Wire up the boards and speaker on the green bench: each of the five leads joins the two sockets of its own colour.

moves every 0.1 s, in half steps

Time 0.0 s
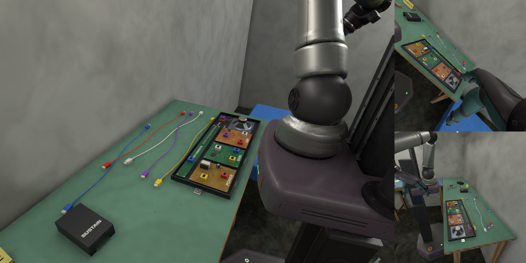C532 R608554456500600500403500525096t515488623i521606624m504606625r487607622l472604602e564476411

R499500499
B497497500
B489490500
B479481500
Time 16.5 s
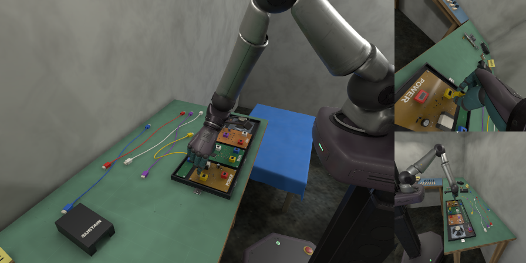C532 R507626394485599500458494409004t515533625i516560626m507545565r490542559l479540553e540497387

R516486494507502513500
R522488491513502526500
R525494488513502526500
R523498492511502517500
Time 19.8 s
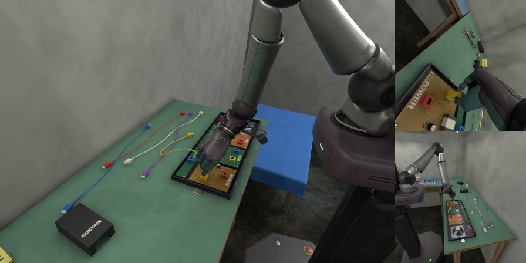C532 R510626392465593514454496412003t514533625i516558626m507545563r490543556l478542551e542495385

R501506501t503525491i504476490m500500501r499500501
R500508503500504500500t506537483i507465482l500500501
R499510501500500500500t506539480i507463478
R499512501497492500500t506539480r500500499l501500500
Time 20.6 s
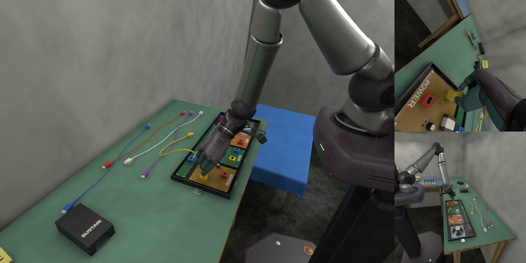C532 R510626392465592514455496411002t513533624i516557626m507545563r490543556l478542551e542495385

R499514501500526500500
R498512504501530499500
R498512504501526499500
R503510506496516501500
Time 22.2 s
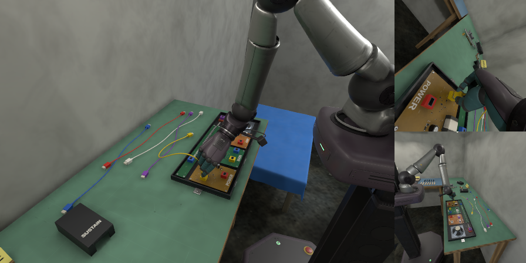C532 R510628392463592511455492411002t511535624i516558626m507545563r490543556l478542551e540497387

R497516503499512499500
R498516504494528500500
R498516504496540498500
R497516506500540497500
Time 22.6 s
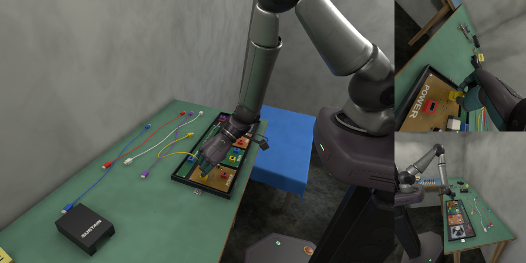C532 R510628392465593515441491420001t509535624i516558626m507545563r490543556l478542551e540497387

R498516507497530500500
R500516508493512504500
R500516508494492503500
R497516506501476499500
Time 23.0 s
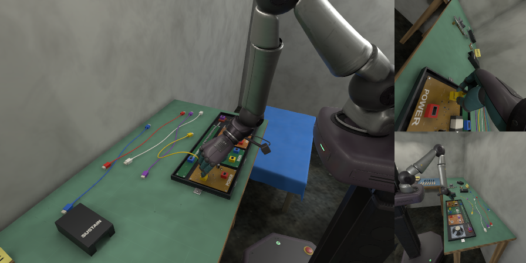C532 R511628392465592514437488423001t508535623i516558626m507545563r490543556l478542551e540498387

R497516506503476497500
R496516504503486497500
hold
hold
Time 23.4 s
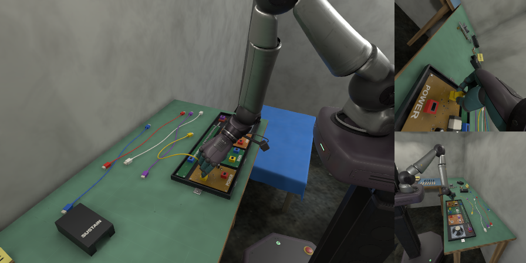C532 R511628392464592513444489418001t509535624i516558626m507545563r490543556l478542551e540498388

hold
R497500503
R496500504
R496496504
R496492504
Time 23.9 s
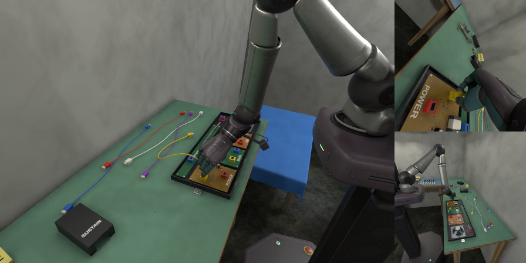C532 R510628392465593513444490418001t510535624i516557626m507545563r490543556l478542551e540497387

hold
hold
hold
R503498500
hold
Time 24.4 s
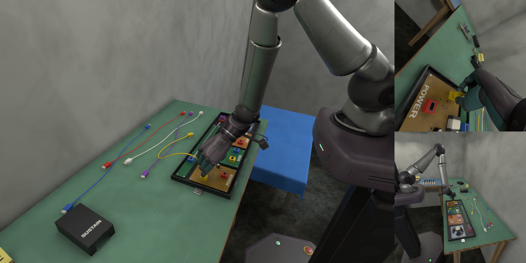C532 R510628392465593513444490418002t511534624i516557626m507545563r490543556l478542551e541497387

hold
R501498501500500500500
R503498500
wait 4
R501498501t509535484i506466482m500500501
R498496504t507518493i503483492m500498503r500499504l501498502
Rt505498499i499503498m500500506r500497508l501499504
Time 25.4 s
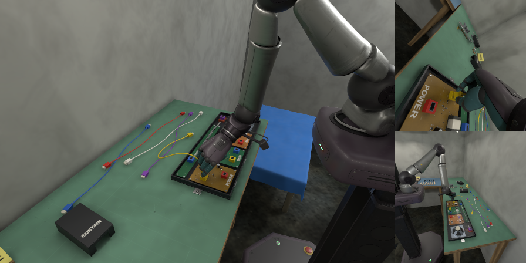C532 R510628392465593513444490418002t511534624i517558626m507544564r490543557l478541551e541497387

R497496503t504491500i498510499m500499506r500498505l501499505
Rt504491501i497511500m499500505r500500503l500499504
Rt502492501i498509501r500500503l500500502
Rt501497500i500503500m500500502r500499503l500500502
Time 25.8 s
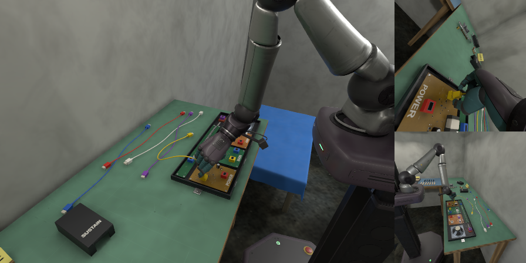C532 R510627392465593513444490418016t515525624i515569625m506543571r490541563l478539557e541496387

Rt499500500m500500502r500500502
Ri500499500m500500502r500500502l501500502
Rt500501500m500500502
R504498502
R506494500i500499500l500499501
R511484498
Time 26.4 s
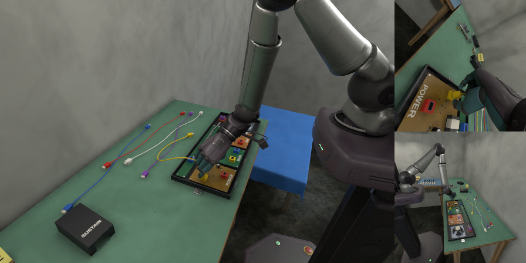C532 R510627392465593513444490418016t515525624i515569625m506543574r490540566l479540559e541496387

R521468494
R530448497
R537430507
R539416519
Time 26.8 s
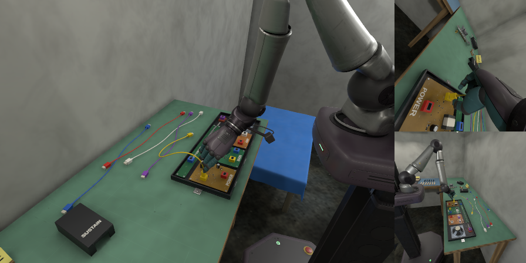C532 R514619392465593513444490418016t515525624i515569625m506543574r490540567l478539560e547489387

R537410526
R527424521
R518454513
hold
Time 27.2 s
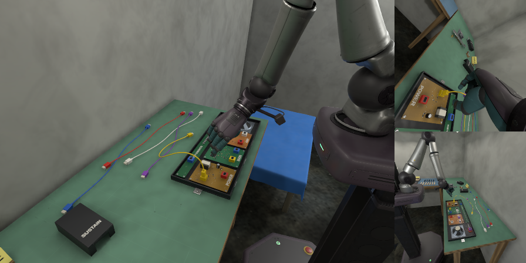C532 R519606395465593513444490418016t515525624i515569625m506543574r490540567l478539560e560477388

hold
hold
R498498510500506500500
R494496520500516500500
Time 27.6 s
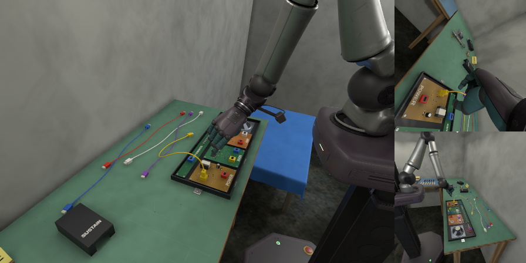C532 R519606396465593513443490418016t515525624i515569625m506543574r490540567l478539560e561477388

R486494538501532499500
R477492554503546497500
R469488570503558497500
R466486578504566496500
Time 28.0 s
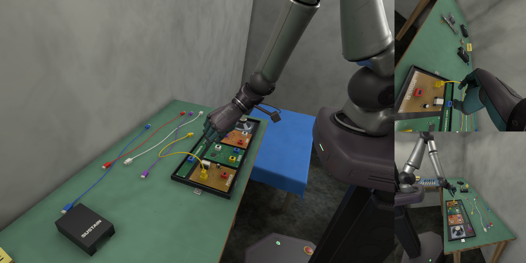C532 R515605404471593522425492434016t515525624i515569625m506543574r490540567l478539560e562475388

R466486581504570496500e507496472
R464488582506570497500
R464490582506570497500
R463494583504568496500
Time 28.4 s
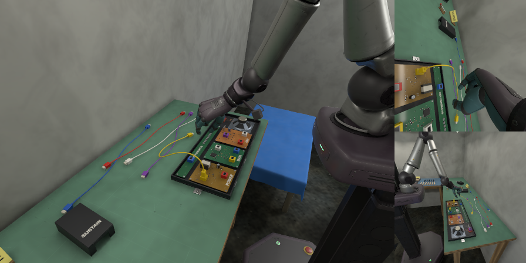C532 R509603419485593534405495470016t515525624i515569625m506543574r490540567l478539560e563475383

R463502586504568496500
R461514590504568496500
R459526595506568497500
R456534600506568497500
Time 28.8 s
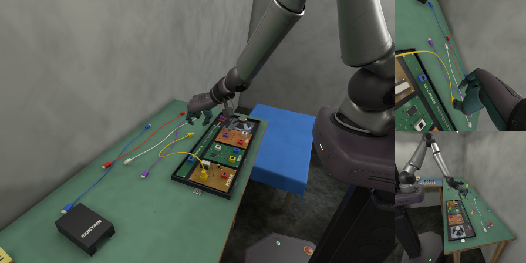C532 R503605435503592538401498511016t515525624i515569625m506543574r490540567l478539560e555482377

R455538601506568497500
R455542601504568496500
R459550592504562496500
R466558581506554497500
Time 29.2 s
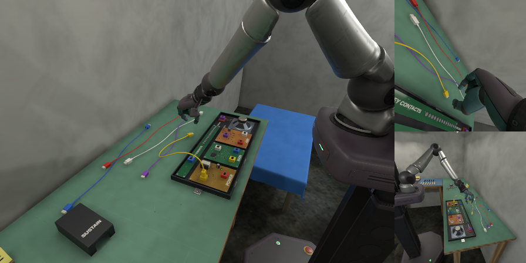C532 R496613452520591535413500549016t515525624i515569625m506543574r490540567l478539560e541498372

R478570556504536499500
R487576533503520500500
R498566515
R501548507
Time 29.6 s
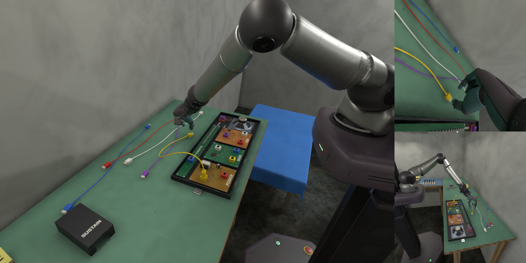C532 R493625459527591533422500563016t515525624i515569625m506543574r490540567l478539560e532515371

R501526501
R503512500
hold
hold
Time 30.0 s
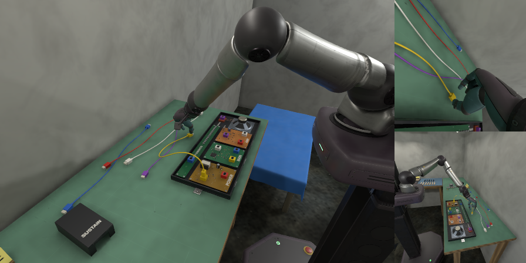C532 R493628459526591533422500563016t515525624i515569625m506543574r490540567l478539560e531518371

hold
hold
hold
R503498503
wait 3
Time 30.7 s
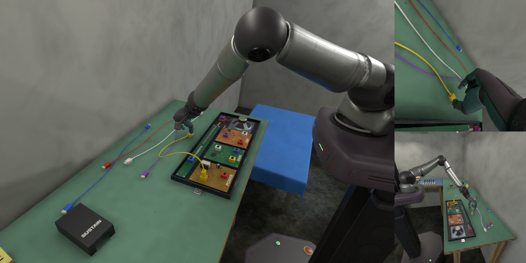C532 R493628459526591533422500563016t515525624i515569625m506543574r490540567l478539560e531518371

R503502503506506495500
R503508506512512489500
R504516510519520480500
R504522513526524476500
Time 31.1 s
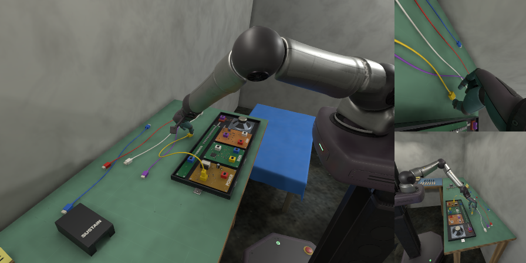C532 R493630461536586537427501569016t515525624i515569625m506543574r490540567l478539560e530526365

R504530510525522477500
R504534507519516482500
R504530504512510489500
R504522504
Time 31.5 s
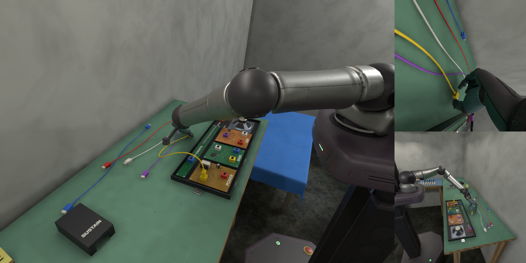C532 R494635462548577542434500575016t515525624i515569625m506543574r490540567l478539560e529544358

R503512503
hold
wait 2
Rt500504500i500495500
hold
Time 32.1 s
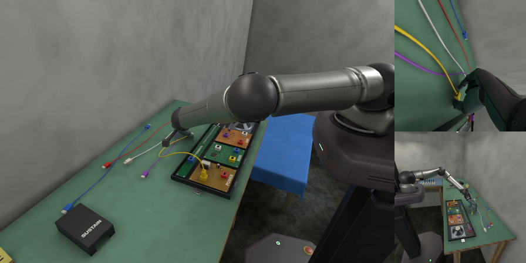C532 R494636462549577542435500576015t515525624i515568625m506543574r490540567l478539560e529546358

Rt500505500i500495500
Rt500504500i500495500
Rt500504500i500494500
Rt501504500i501494500
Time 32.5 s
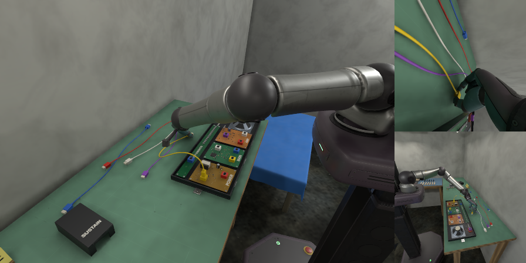C532 R494636462549577542434500576007t515531624i515562626m506543574r490540567l478539560e529546358

Rt500504500i501493500
Rt500499500i501492499
Rt500505498i501491497r500500499l501500499
Rt501513496i502486495m500500497r500500497l501501498
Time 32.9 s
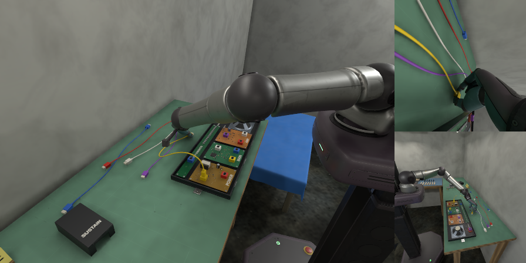C532 R494636462548577542434500575005t515531625i516559626m506543574r490540566l479539560e529546358

Rt502520494i503483493l501500497
Rt502518494m500500497r500500497l501500497
R503496500t502518494i503482493m500500497r500500497
R503486500m500500497r500500497l501500498
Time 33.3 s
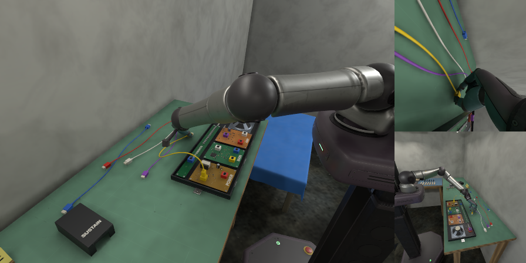C532 R494636462549577542434500576003t515533624i516559626m506544570r490540563l479539556e529546358

R501470501t502515495i503484494m500500497r500500497l500500498
R501448501t501509497i502489496m500500497r500500497l500500498
R501448501t501508498i501491497m500500497l500500498
R501464501m500500497r500501498l500501498
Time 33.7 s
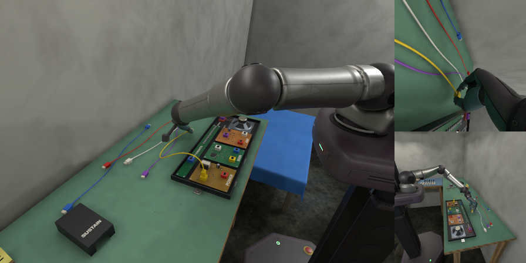C532 R494630462548577542434500576003t515532624i516558626m507544567r490540560l479539554e529540358

Rr500501498
Rm500501498l500501499
hold
Rr500502499l500501499
R503496500499500501500
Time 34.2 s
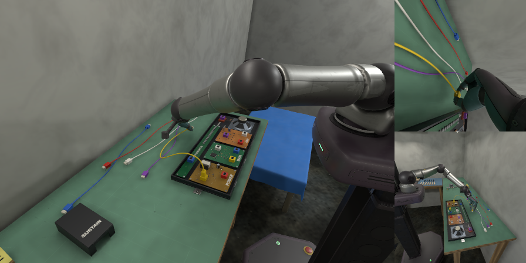C532 R494627462549577542434500576004t515532624i516558626m507545564r490541557l478541552e529539358

R507486496497504506500
R514468492493510510500
R526444481486520521500
R537424472479528530500
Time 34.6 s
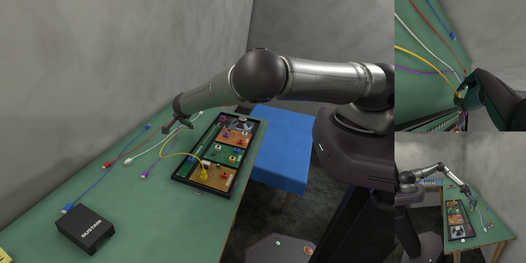C532 R496623460546581537439499579004t515532624i516558626m507545564r490542557l478541551e530532357

R544426465477534540500t502510497
R548438464478538544500t502511497r499501499
R551456461480540549500t502513496i502489496l500501500
R551468461481540550500t501511497i501490497m500500499
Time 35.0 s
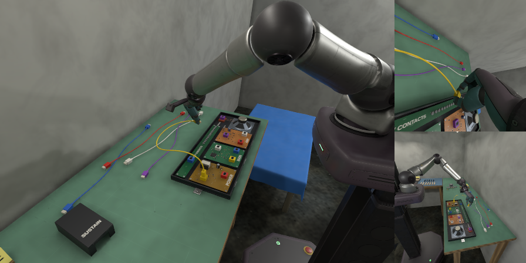C532 R503612453529594517457497590004t515532624i516559626m507545564r490543556l478541551e537513356

R553474460481540550500t501510497i501491497
R553478460482542552500
R551480458484542550500
R553482457485540552500
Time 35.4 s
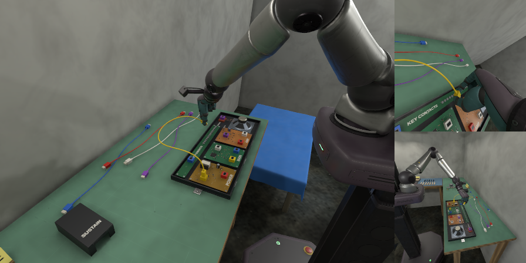C532 R510609445501600503482497598004t515533624i516559626m507545563r490543556l478542551e545500355

R554490455491540552500
R556498451498538551500
R559508446504540551500
R560512442508540553500
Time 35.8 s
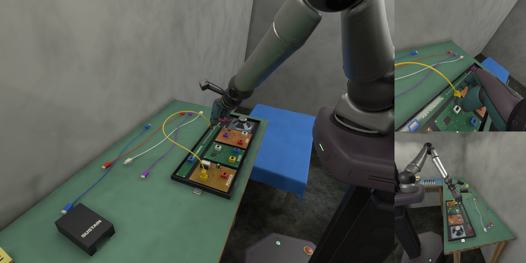C532 R518608436470595504506498600004t515533624i516559626m507545563r490543556l478542551e552494352

R563516439511542553500
R563516442511542553500
R562516443512540551500e533570391
R559520446512538551500e541582386
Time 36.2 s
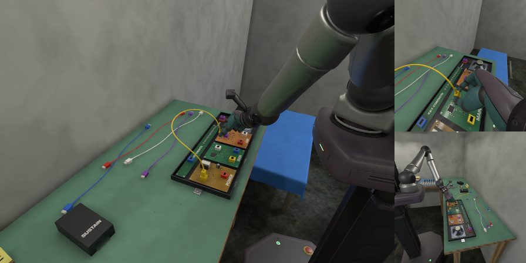C532 R527610426445581520532498595004t515533624i516559626m507545563r490543556l478542551e557501336

R550528454510532543500e540586398
R538538465507526534500
R523550481505516520500
R512558492501508510500
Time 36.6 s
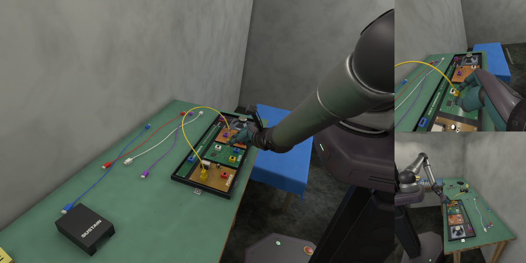C532 R533614420433567533546502589004t515533624i516559626m507545563r490543556l478542551e562515322

R506552497
R504538502
R504520502
hold
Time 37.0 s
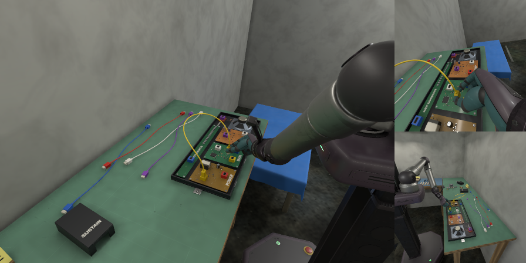C532 R534623419432565535548503588004t515533624i516559626m507545563r490543556l478542551e559523321

R501502501
hold
hold
hold
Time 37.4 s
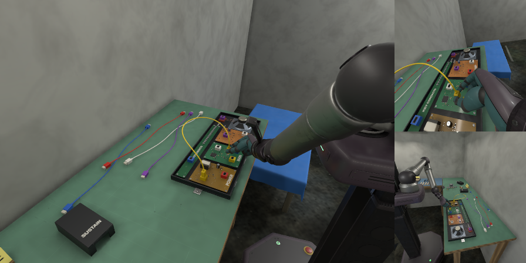C532 R534623419432565535548503588004t515533624i516559626m507545563r490543556l478542551e558523321

hold
hold
hold
hold
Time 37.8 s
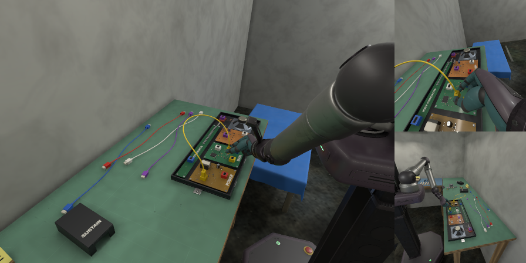C532 R534623419432565535548503588004t515533624i516559626m507545563r490543556l478542551e558523321

R503502500507494496500
R503508500512490492500t501508498i502492498m500500501
R503516500i501492498r500500501l501499501
R504522502505496493500m500500502r500499501
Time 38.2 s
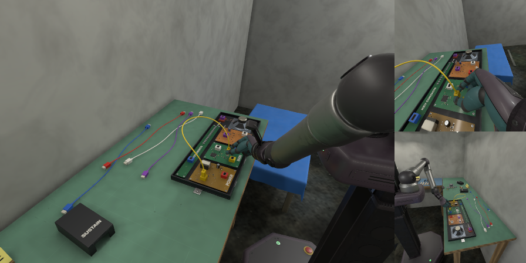C532 R534624419433565535544498590004t515533624i516559626m507545563r490543556l478542551e559527319

R503514503494498481500t501507498r500499501
R503504503486500467500l500500501
R500496503479502457500r500500501
R499494501477502451500i501492498m500499501e451374621
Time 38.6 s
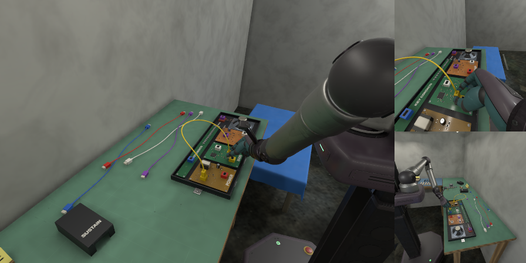C532 R535627419445577531543495590004t516533624i516559626m507545565r490542558l478541552e556520324

R497494503475502449500e441356675
R497494503475502449500
R497494506475502449500
R496494504475502449500
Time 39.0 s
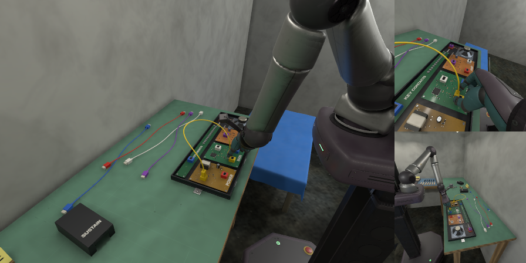C532 R535627419471594519544495590004t516533624i515559626m507544566r490542558l478541553e547498355

R494494505474502451500
R494494505475502452500t499506498
R497490503
R503488500493498487500l501499501
